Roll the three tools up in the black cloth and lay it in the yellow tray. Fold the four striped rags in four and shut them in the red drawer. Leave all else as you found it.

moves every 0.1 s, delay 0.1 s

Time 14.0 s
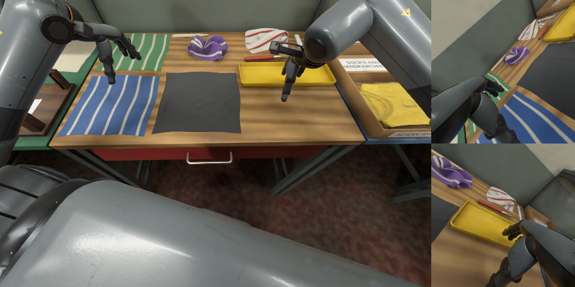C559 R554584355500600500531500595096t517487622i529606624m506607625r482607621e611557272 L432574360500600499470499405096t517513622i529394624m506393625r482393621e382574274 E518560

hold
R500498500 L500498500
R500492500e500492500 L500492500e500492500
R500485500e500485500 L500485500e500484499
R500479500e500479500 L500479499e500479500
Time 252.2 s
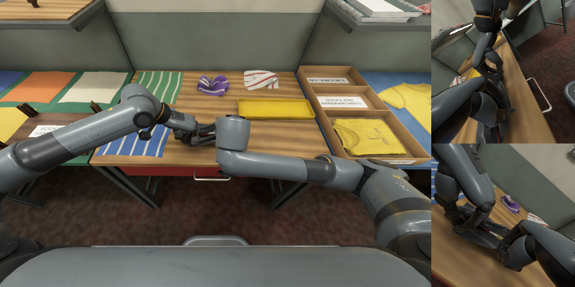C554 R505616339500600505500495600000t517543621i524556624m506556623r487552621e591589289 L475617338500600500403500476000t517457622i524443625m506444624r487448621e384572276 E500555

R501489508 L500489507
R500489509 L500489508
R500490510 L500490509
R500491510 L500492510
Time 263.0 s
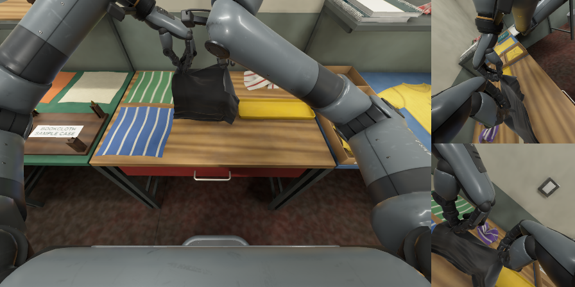C554 R505561366500600508500492600000t517543621i524556624m506556623r487552621e578562310 L475562365500600500403500476000t517457622i524443625m506444624r487448621e399552301 E500555

hold
hold
hold
hold
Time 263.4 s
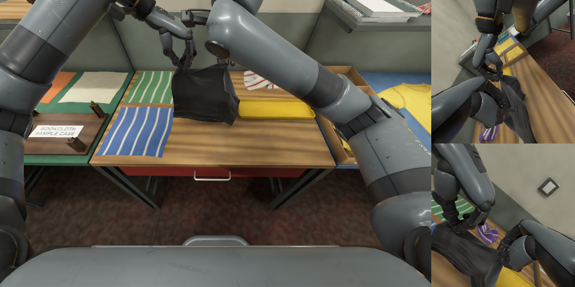C554 R505561366500600508500492600000t517543621i524556624m506556623r487552621e578562310 L475562365500600500403500476000t517457622i524443625m506444624r487448621e399552301 E500555

hold
hold
hold
hold
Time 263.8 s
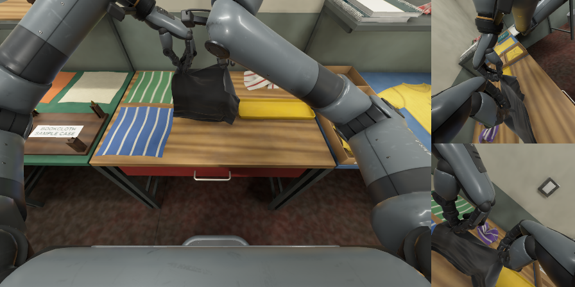C554 R505561366500600508500492600000t517543621i524556624m506556623r487552621e578562310 L475562365500600500403500476000t517457622i524443625m506444624r487448621e399552301 E500555

hold
hold
hold
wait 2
B493500500
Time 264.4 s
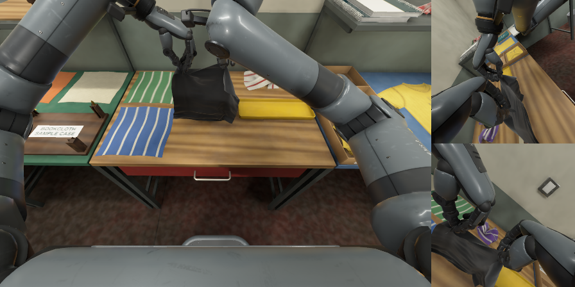C554 R505561366500600508500492600000t517543621i524556624m506556623r487552621e578562310 L475562365500600500403500476000t517457622i524443625m506444624r487448621e399552301 E500555

B481500500
B473500500
B476500500
B487500500
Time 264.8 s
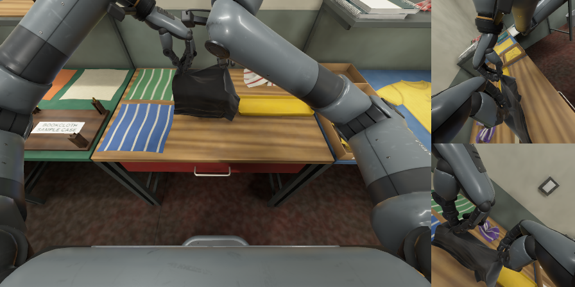C555 R505562366500600508500492600000t517543621i524556624m506556623r487552621e578562309 L475562365500600499403500476000t517457622i524443625m506444624r487448621e399552300 E500555

hold
hold
hold
hold
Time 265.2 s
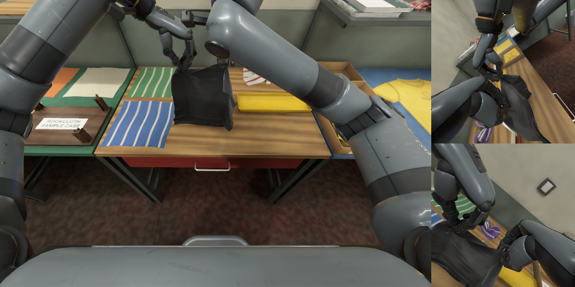C555 R505562366500600508500492600000t517543621i524556624m506556623r487552621e578562309 L475562365500600500403500476000t517457622i524443625m506444624r487448621e399552300 E500555

hold
hold
hold
hold
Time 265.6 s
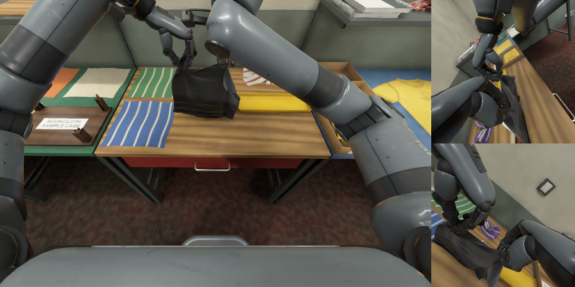C554 R505561366500600509500491600000t517543621i524556624m506556623r487552621e578562310 L475562365500600500403500476000t517457622i524443625m506444624r487448621e399552301 E500555

hold
hold
hold
hold
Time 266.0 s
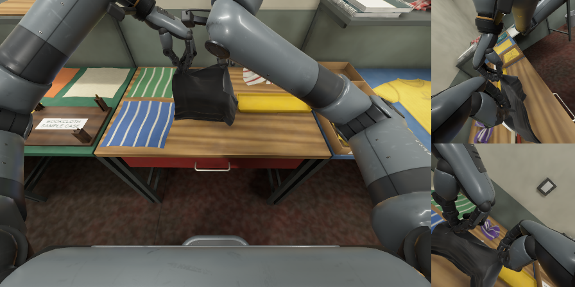C554 R505561366500600508500492600000t517543621i524556624m506556623r487552621e578562310 L475562365500600500403500476000t517457622i524443625m506444624r487448621e399552301 E500555

hold
hold
hold
hold
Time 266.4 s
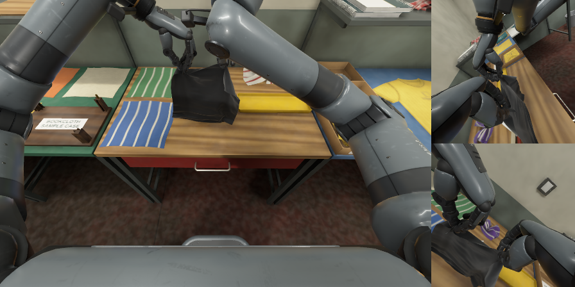C554 R505561366500600508500492600000t517543621i524556624m506556623r487552621e578562310 L475562365500600500403500476000t517457622i524443625m506444624r487448621e399552301 E500555

hold
hold
hold
hold
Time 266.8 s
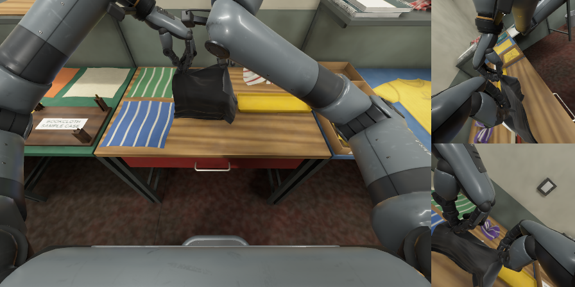C554 R505561366500600508500492600000t517543621i524556624m506556623r487552621e578562310 L475562365500600500403500476000t517457622i524443625m506444624r487448621e399552301 E500555

hold
hold
hold
hold
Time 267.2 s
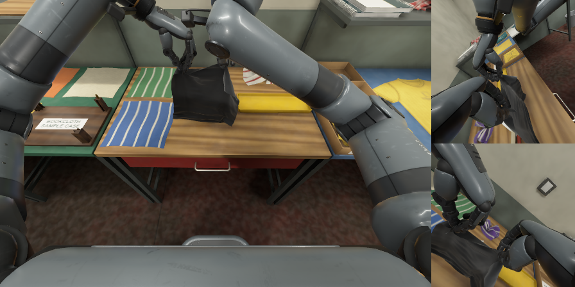C554 R505561366500600508500492600000t517543621i524556624m506556623r487552621e578562310 L475562365500600500403500476000t517457622i524443625m506444624r487448621e399552301 E500555

hold
hold
hold
hold
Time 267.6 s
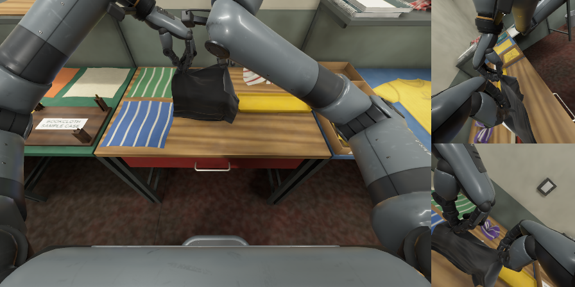C554 R505561366500600508500492600000t517543621i524556624m506556623r487552621e578562310 L475562365500600500403500476000t517457622i524443625m506444624r487448621e399552301 E500555

hold
hold
hold
hold
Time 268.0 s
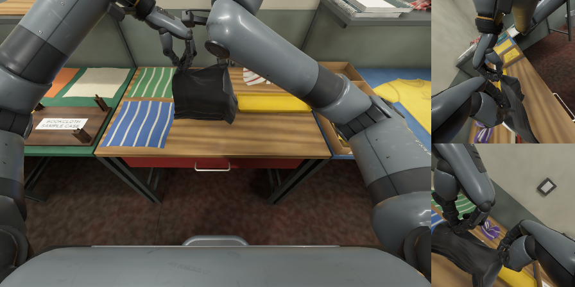C554 R505561366500600508500492600000t517543621i524556624m506556623r487552621e578562310 L475562365500600500403500476000t517457622i524443625m506444624r487448621e399552301 E500555

hold
hold
hold
hold
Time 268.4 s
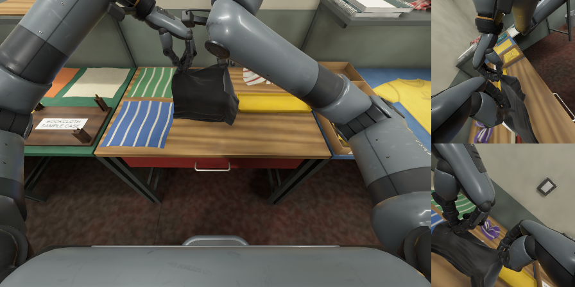C554 R505561366500600508500492600000t517543621i524556624m506556623r487552621e578562310 L475562365500600500403500476000t517457622i524443625m506444624r487448621e399552301 E500555

hold
hold
hold
hold
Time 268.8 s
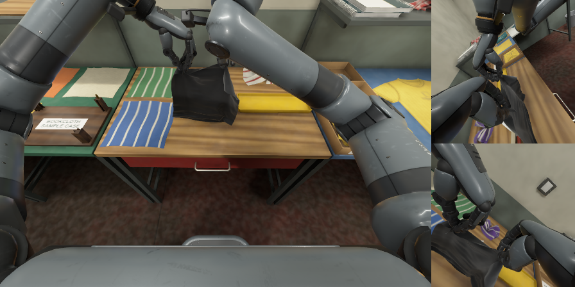C554 R505561366500600508500492600000t517543621i524556624m506556623r487552621e578562310 L475562365500600500403500476000t517457622i524443625m506444624r487448621e399552301 E500555

hold
hold
hold
hold
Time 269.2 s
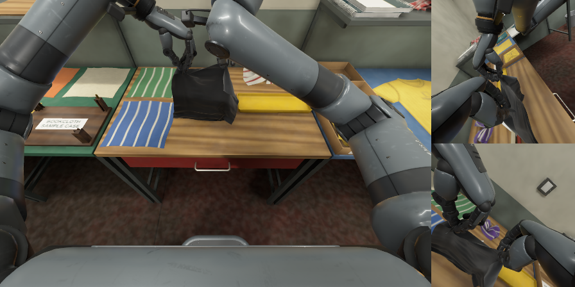C554 R505561366500600508500492600000t517543621i524556624m506556623r487552621e578562310 L475562365500600500403500476000t517457622i524443625m506444624r487448621e399552301 E500555

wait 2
R500499499 L500500499
R500499496500499500500 L500500496
R500500492500498500500 L500499492
R500500486500498500500e507497498 L500499487
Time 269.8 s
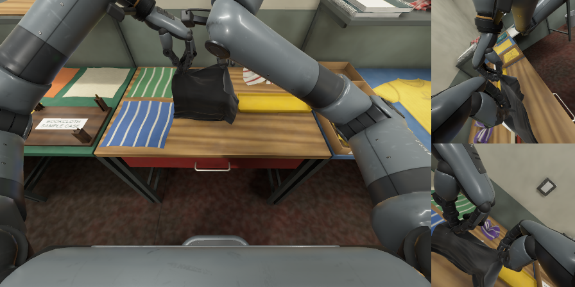C554 R505561366500600508499492600000t517543621i524556624m506556623r487552621e578562310 L475562364500600500403500476000t517457622i524443625m506444624r487448621e399552300 E500555

R500499481499497500500e514490497 L500500482
R500499479499496500500e516487496 L500500479
R500500478499495500500e516487495 L500500479
R500500478499495500500e515487495 L500500479
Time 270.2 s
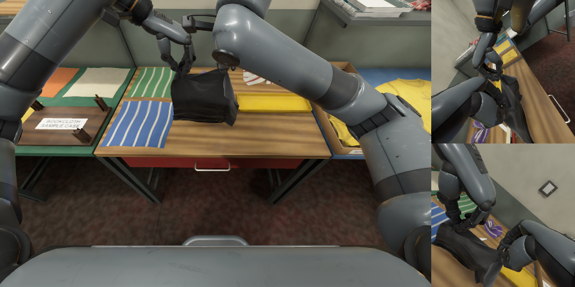C554 R505561358499600508495492600000t517543621i524556624m506556623r487552621e583559308 L475562357500600500403500476000t517457622i524443625m506444624r487448621e395553297 E500555

R500500478499496500500e514488495 L500500479
R500500478498496500500e510492496 L500500479
R500500478498495500500 L500500478
R500500478499495500500 L500500478
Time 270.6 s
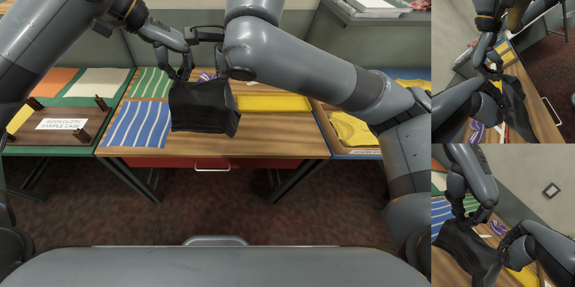C554 R504561349499600506488493599000t517543621i524556624m506556623r487552621e589554306 L475562348500600500403500476000t517457622i524443625m506444624r487448621e390553292 E500555

R500500478499495499500e508494496 L500500479
R500500479498495499500e511487495 L500501479
R500500478498495500500e509490495 L500501479
R500500478498494500500e506499496 L500502478
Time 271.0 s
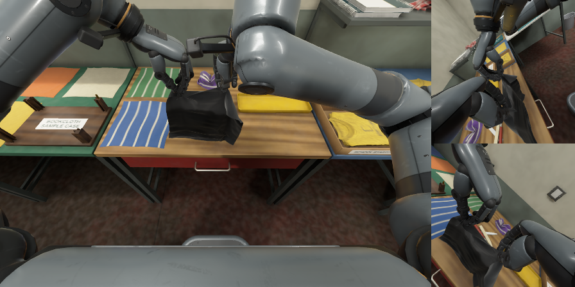C554 R504561339499600505480495598000t517543621i524556624m506556623r487552621e593552304 L475562338500600500403500476000t517457622i524443625m506444624r487448621e386553287 E500555

R500501479498493499500 L500502479
R500502482497491499500 L500504483
R500505486496490499500 L500508487499500500500
R500511493496492499500 L500514492498500500500
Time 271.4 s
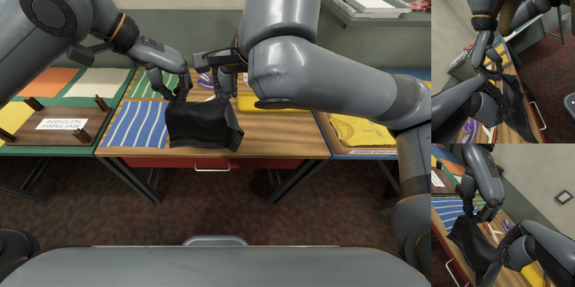C554 R504562330500600502470498595000t517543621i524556624m506556623r487552621e596553303 L475564330500600500403500476000t517457622i524443625m506444624r487448621e383553282 E500555

R500516499497494500500 L500519498498500500500
R500519501498496500500 L500522501498500500500
R500520500498497500500 L500523501498500500500
R500520500498498501500 L500522500498500500500
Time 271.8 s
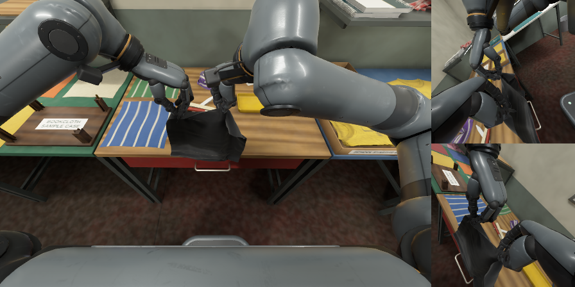C554 R504568328500600497460503592000t517543621i524556624m506556623r487552621e598557300 L475571328500600498403499476000t517457622i524443625m506444624r487448621e381555279 E500555

R500520500498498501500 L500521500498500500500
R500520502498499500500e499516496 L500522502497500500500
R500521504497500500500 L500521504497500500500
R500521507496501500500 L500520507497500500500
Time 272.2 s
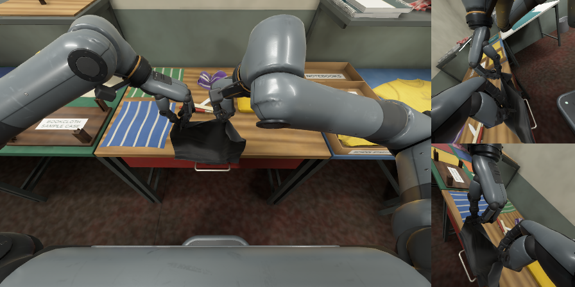C554 R504577328500600494458505590000t517544621i524556624m506556623r487552621e599562298 L475581328500600494403499476000t517457622i524443625m506444624r487448621e381559278 E500555

R500519510495501500500 L500518510497500500500
R500518512495501500500 L500517512497500500500
R500517514495501500500 L500515514497500500500
R500516516495501500500 L500514515497500500500
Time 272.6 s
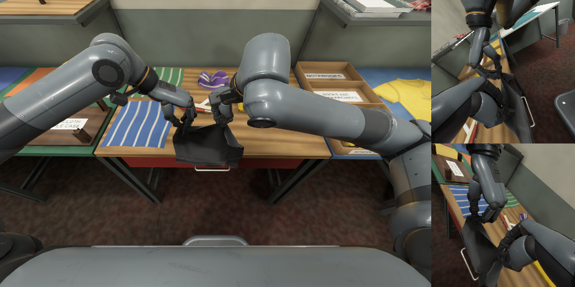C554 R504586332500599487459512590000t517544621i524556624m506556623r487552621e599566297 L475589332500599489403497476000t517457622i524443625m506444624r487448621e383563280 E500555

R500516517495502500500 L500514515497500500500
R500515517496502500500 L500513516497500500500
R500514517496502500500 L500512517497500500500
R500514517495502500500 L500512516497500500500
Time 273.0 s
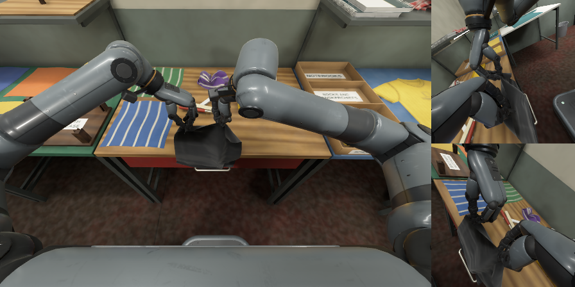C554 R504593339500598479461519590000t517544621i524556624m506556623r487552621e597569297 L475595338500599483403496476000t517457622i524443625m506444624r487448621e387566284 E500555

R500514517495502500500 L500512516497500500500
R499514517495502500500 L500512517496500500500
R500514518495502499500 L500512517496500500500
R500514518495502499500 L500513516497500500500
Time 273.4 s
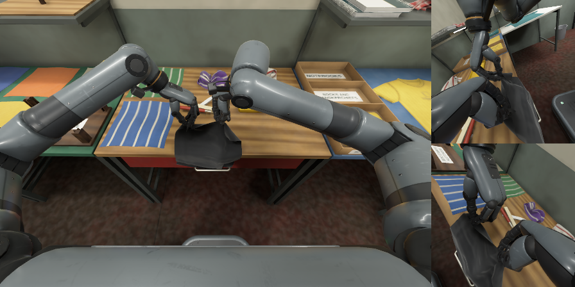C554 R504599346499596471464527589000t517544621i524556624m506556623r487552621e593570299 L475601345500597478403495477000t517457622i524443625m506445624r487448621e392569289 E500555

R500514518495502499500 L500512517497500500500
R499514517495502499500 L500512517496499501500
R500514517494502498500 L501512516496499500500
R500513518494502498500 L501512517496500500500
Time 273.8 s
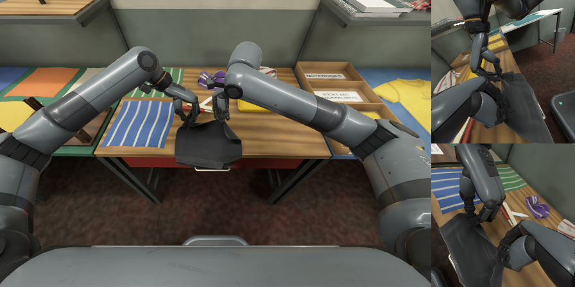C554 R504605354500593463467535588000t517544621i524556624m506556623r487552621e588571302 L475606353500596472403493477000t517457622i524443625m506445624r487448621e397571294 E500555

R500513518494502498500 L500512517496500500500
R500514519494503498500 L500511517496500500500
R500513519494503498500 L500511517496500500500
R500512519494503498500 L500511518496500500500
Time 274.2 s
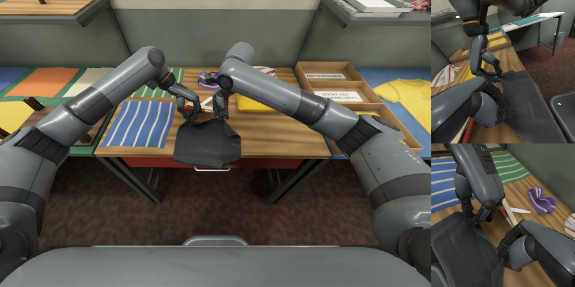C554 R504611362501589454471545585000t517544621i524556624m506556623r487552621e581571306 L475612360500594465403492477000t517457622i524443625m506445624r487448621e404572299 E500555

R499512520494504499500 L500511518496500500500
R499512520493504499500 L500510518496500500500
R500512520493503498500 L500510518496500501500
R500511519493503498500 L500510517496500501500
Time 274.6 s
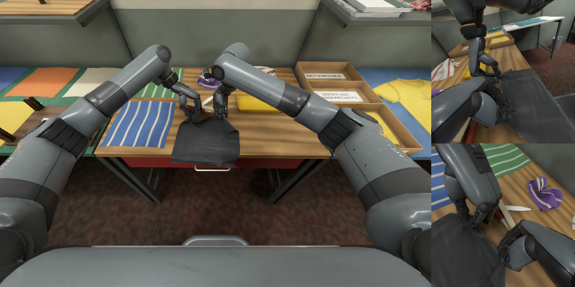C554 R504617370501583444477554581000t517544621i524556624m506556623r487552621e571569310 L475616368501591459403491478000t517457622i524443625m506445624r487448621e414571305 E500555

R500510517494503498500 L500508516497500500500
R500507513496503498500 L500506513498500500500
R500504509497502499500 L500504508498500500500
R500502505
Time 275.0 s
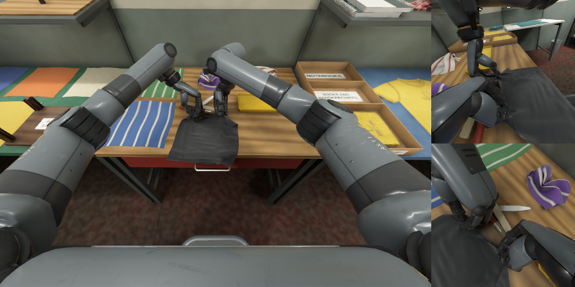C555 R504621377500577436482563576000t517544621i524556624m506556623r487552621e559566313 L475620374500589454403489479000t517457622i524443625m506445624r487448621e425568310 E500555

L500500501t501489496i499510496m500503499
Rt501504499i500496499m500499500 Lt501495499i499507498m500501500
Rt501500500i500498499m500500501 Lt501495498
Rt500499500 Lt501494498m500502499r500501500
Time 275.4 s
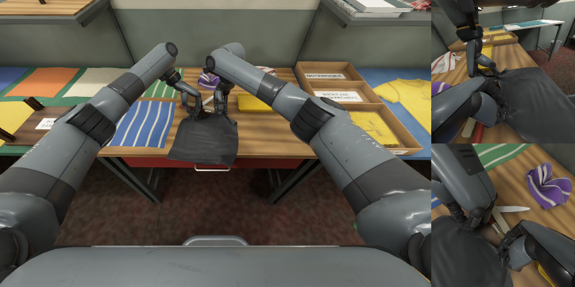C554 R504621378500576435482564575000t517544621i524556624m506556623r487552621e556565314 L475621375500588453403489479000t517457622i524443625m506444624r487449621e428568311 E500555

Lt501493497i499508497m500503499
Rt501501500i500498500
Lt501492497
hold
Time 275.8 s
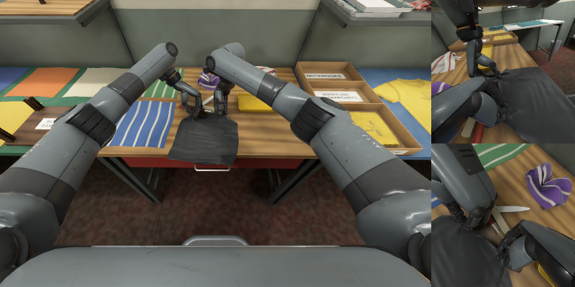C554 R504621378500576435482564575000t517542622i524555624m506556624r487552621e556565313 L475621375500588453403489479000t517458622i524444625m506445624r487449621e427568311 E500555

Rt501502499r500499500
Rt500503499i500498499m500499499 Lt501491497i499508497
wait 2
Li499509497m500503499
Ri500497499 Lt501490497
Rt501503499 Lt501490496
Lt501489496i499510496r500501500
Rt501504499 Lt501488496m500504498
Lt501489496
Rt501503499 Lt501493498i499508497m500502499r500498500
Lt500502500i500502499m500499500r499494500
Rt500499500i500499500m500501500r500502500 Lt500507501i500498499m500497500r499492500
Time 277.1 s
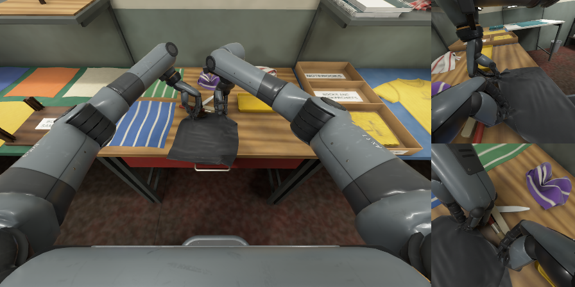C554 R504621378500576435482564575000t517543622i524555624m506556624r487551621e556565313 L475621375500588453403489479000t517458622i524443625m506445624r487449621e427568311 E500555

Rt500495501i500501500m500502500r500505500 Lt500508501m500496500r499493500
Rt500493502i500503501m500503501r499507500 Li500497500
Rt500492502i500505501m500504501r499507500 Lt500505500i500496500m500497500r500496500
R500499500t500494501m500505501r500505500
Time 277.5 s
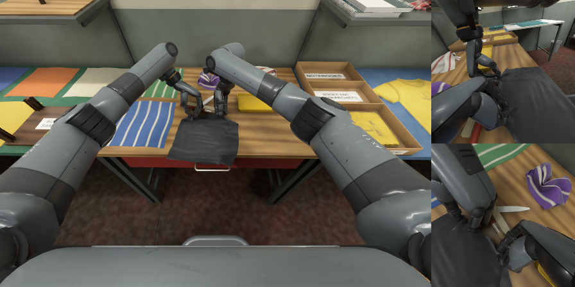C554 R504621378500576435482564575004t517537623i524558625m506558624r487557621e556565313 L475621375500588453403489479008t517465623i525441624m506441624r486441621e427568311 E500555

Ri500503500r500503500 Lm500498500
Lr500499500
Rm500500499
Rm500499500 Lt500499500i500499500r500502500
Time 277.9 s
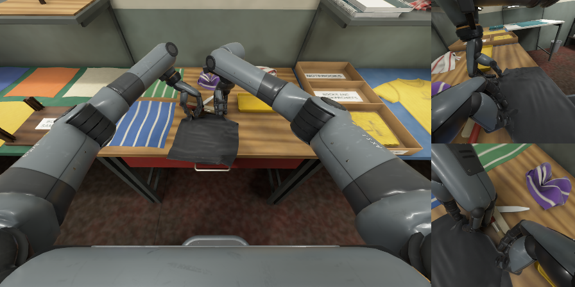C554 R504621378500576435482564575012t517533624i525561625m506562625r486561621e556565314 L475621375500588453403489479013t517468623i525439624m506439624r486439621e427568311 E500555

Lt500495499i500502500m500501500r500505500
Lt501490498i500504499m500503499
Rt500497500i500503500m500503500r500503500 Lt501490497i500505498r500502500
R500499500 L500499501t500497499i500501500m500500499r500498500
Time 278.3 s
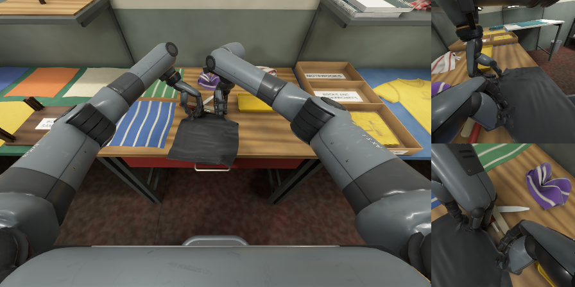C554 R504621378500576435482564575012t517533624i525561625m506561625r486561621e556565313 L475621375500588453403489479004t518461622i525441624m506441624r487443621e427568311 E500555

Ri500502500 Lt499507502i500496501m500496501r499494500
R500498501t500496500i500504500m500504500r500504500 Lt499514503i501491502m500492502r499491500
R500497502t500497500i500502500m500502500r500502500 L500499500t499511502i501494501m500495501r499494500
R500495503t500495500i500505500m500505500r500505500 L499497501t500510500i501493500m500494500r499493500
